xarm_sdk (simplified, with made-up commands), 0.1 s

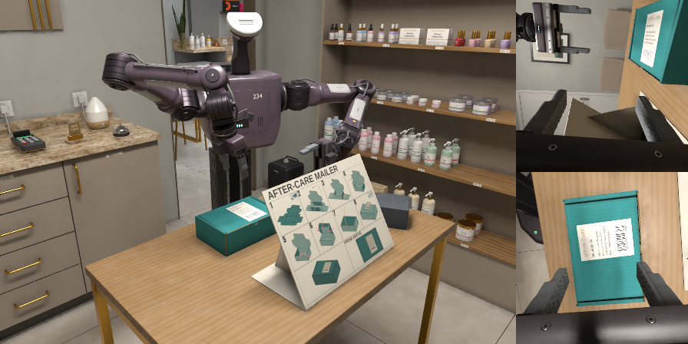R 411 -146 1027, -12 23 -97, 94 34 -3, 78. L 390 99 1003, 35 -93 -10, -4 9 -100, 80. Base. Camera 1498 -495 1454, -87 34 -36, 36 93 0
right.set_servo_cartesian([411.0, -145.5, 1027.3, -178.0, -15.1, 109.6])
right.set_gripper_position(605)
left.set_servo_cartesian([389.6, 98.7, 1003.5, -95.6, -0.2, -159.5])
left.set_gripper_position(617)
base.move(0.0, 0.0, 0.0)

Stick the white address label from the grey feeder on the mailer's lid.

finish()
